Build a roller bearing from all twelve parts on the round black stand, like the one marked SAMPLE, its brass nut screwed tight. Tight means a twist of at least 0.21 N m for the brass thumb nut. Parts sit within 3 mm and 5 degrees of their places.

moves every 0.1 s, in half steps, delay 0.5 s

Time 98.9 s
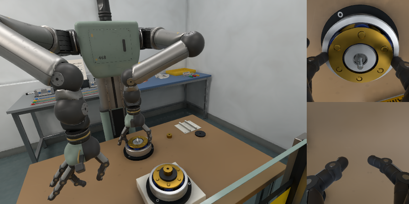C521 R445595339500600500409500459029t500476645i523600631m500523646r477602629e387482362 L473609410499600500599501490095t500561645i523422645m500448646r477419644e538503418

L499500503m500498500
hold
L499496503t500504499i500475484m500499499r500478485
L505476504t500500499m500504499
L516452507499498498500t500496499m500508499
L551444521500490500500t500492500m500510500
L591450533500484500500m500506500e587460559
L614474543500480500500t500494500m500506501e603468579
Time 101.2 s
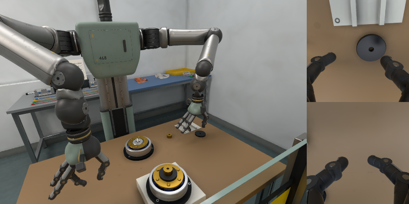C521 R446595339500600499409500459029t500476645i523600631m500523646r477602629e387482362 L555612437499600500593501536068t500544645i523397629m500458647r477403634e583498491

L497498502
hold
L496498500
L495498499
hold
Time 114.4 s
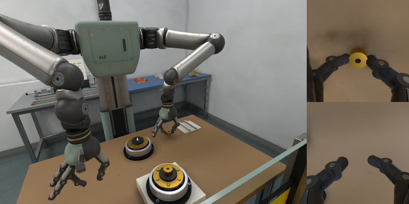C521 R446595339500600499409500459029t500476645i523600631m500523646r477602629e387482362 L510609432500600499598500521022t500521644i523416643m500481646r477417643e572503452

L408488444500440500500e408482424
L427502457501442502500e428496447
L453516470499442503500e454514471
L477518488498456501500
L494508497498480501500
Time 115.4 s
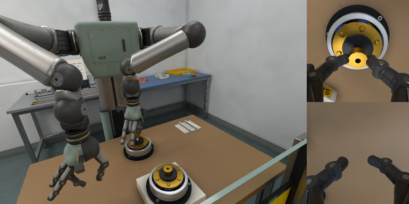C521 R445595339500600500409500459029t500476645i523600631m500523646r477602629e387482362 L474600409501600500538500593022t500521644i523412641m500481646r477422645e538495417

L502500503500498500500
hold
hold
hold
L501500502
L501504502
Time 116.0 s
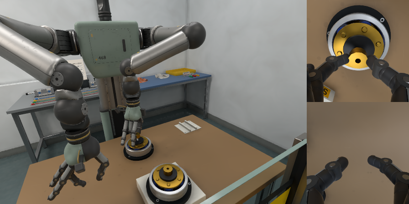C521 R445595339500600500409500459029t500476645i523600631m500523646r477602629e387482362 L474600409500600500537500593022t500521644i523412641m500481646r477422645e539496418

L501510502
L499512503
L499510503
L501508502
L501504502
hold
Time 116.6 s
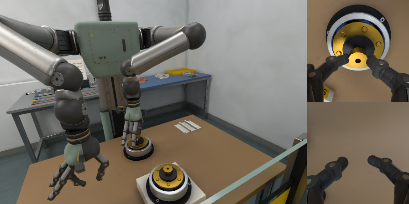C521 R445595339500600500409500459029t500476645i523600631m500523646r477602629e387482362 L474601409500600500537500593022t500521644i523412641m500481646r477422645e539497418

hold
L501500502500548500500t500476490m500535482
L501500502499596498500t500478491m500533484e493480495
L501500502499614498500t500479491m500532485
L501500502499614498500t500480492m500531486e489474493
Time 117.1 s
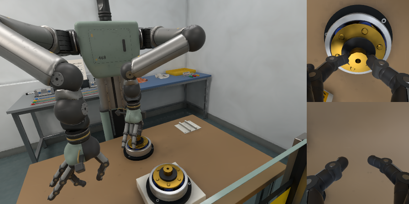C521 R445595339500600500409500459029t500476645i523600631m500523646r477602629e387482362 L474603410500600500537500593022t500521644i523412641m500481646r477422645e539498418

L501500502502616499500t500481492m500530486
L501500502502616499500m500529487
L501500502500614500500t500481493e485474495
L501500502499614498500t500482493
L501500502499614498500e480474493
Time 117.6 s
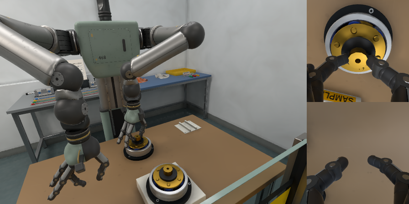C521 R445595339500600500409500459029t500476645i523600631m500523646r477602629e387482362 L474603409500600500586500551022t500521644i523412641m500481646r477422645e537493416

L501500502499614498500
L501500502500616500500m500528488e481472495
L501500502500616500500
L501500502499616498500
L501500502499614498500e489488497
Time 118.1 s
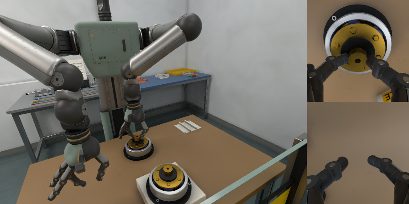C521 R445595339500600500409500459029t500476645i523600631m500523646r477602629e387482362 L474603409500600500586500448022t500521644i523412641m500481646r477422645e533486415

L501500502499614498500t500483493e495496499
L501500502499612498500e497496499
L501500502499614498500e500502500
L501500502500614500500
L501500502500616500500e503504501
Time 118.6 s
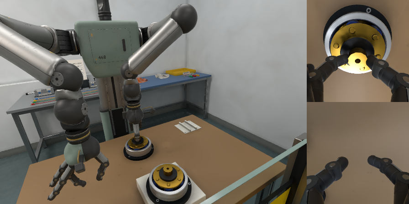C521 R445595339500600500409500459029t500476645i523600631m500523646r477602629e387482362 L474603410500600500494500400022t500521644i523412641m500481646r477422645e528480414

L501500502500616500500
L501498502500614500500e505506501
L500498500499614498500e507506500
L500500500500614500500e500504500
L500500500500614500500t500486495m500522491e503500501
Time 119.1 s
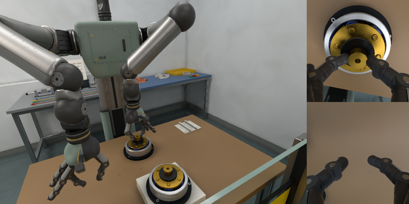C521 R445595339500600500409500459029t500476645i523600631m500523646r477602629e387482362 L474603410500600500410500457022t500521644i523412641m500481646r477422645e527479413

L500498500500614500500t500495499m500508498
L500500500500606500500t500501500m500499500
L499500503500566500500
L499500503500524500500m500499500
Lt500500499m500499500
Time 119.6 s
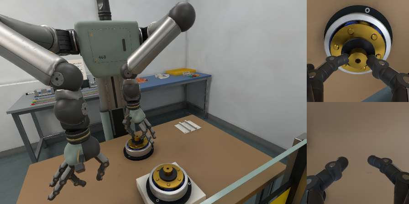C521 R445595339500600500409500459029t500476645i523600631m500523646r477602629e387482362 L474603410501600500419500558023t500521644i523412641m500481646r477422645e527479413

Lt500502500m500497500
Lt500504500m500496500
Lt500504500
Lt500503500i500498499r500497499
L499498503498474501500t500501500i500494495m500498500r500487493
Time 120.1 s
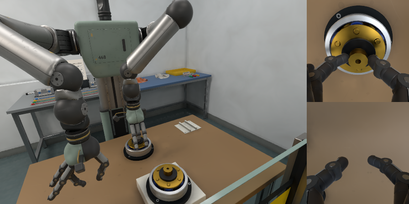C521 R445595339500600500409500459029t500476645i523600631m500523646r477602629e387482362 L474604409500600500468500595027t500524645i523412641m500479647r477422645e525476413

L499498503498426501500i500491493r500483491
L501498502500394500500i500489491r500484490
L501500502501384502500i500491493r500488491
L501500502498382501500i500494495r500492493
L500498504498380501500e519524505
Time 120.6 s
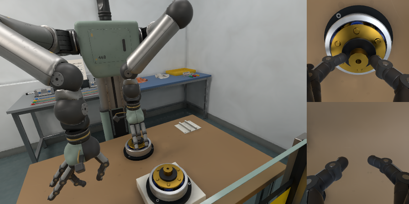C521 R445595339500600500409500459029t500476645i523600631m500523646r477602629e387481362 L474604409500600500466500594035t500528645i523411640m500475647r477420644e526477413

L499498503500382500500
L499498503500380500500i500499499r500498499
L501500502498382501500t500501500
L501500502498382501500
L501500502498382501500e515528505
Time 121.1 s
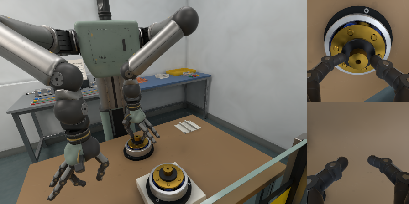C521 R445595339500600500409500459029t500476645i523600631m500523646r477602629e387481362 L474604409500600500402500522036t500528645i523399630m500474647r477400631e532485414

L501498502501380502500
L499498503501380502500
L499500503500380500500e510526506
L499500503500382500500
L499498503500382500500
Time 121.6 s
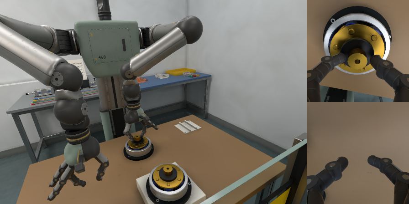C521 R445595339500600500409500459029t500476645i523600631m500523646r477602629e387481362 L474604409500600500437500422037t500528645i523398629m500474647r477397629e536493416

L499498503498380501500e507514505
L502500503498382501500e497494499
L501498502500382500500
L498498501500380500500e503504501
L499500503498382501500e499494498
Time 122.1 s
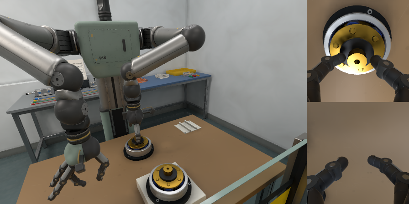C521 R445595339500600500409500459029t500476645i523600631m500523646r477602629e387482362 L474603409500600500542500409037t500528645i523398629m500474647r477397629e539500418

L501498502498382501500
L499498503499382503500e504502502
L500498504501382502500e499490498
L502498503501384502500t500497500m500504500
L501498502498382501500t500494500m500505500
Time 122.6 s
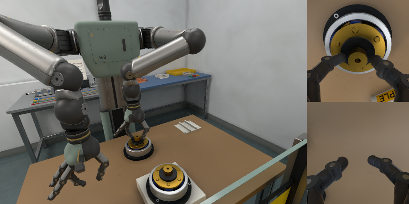C521 R445595339500600500409500459029t500476645i523600631m500523646r477602629e387482362 L474604409500600500600500498037t500528645i523398629m500474647r477397629e539500418

L499500503500406500500t500491500m500505500e507516505
L499500503500456500500t500496500m500505500
Lt500501500m500505500
Lt500492497i500502502m500514495r500502502
Lt500482493i500506505m500526488r500505504
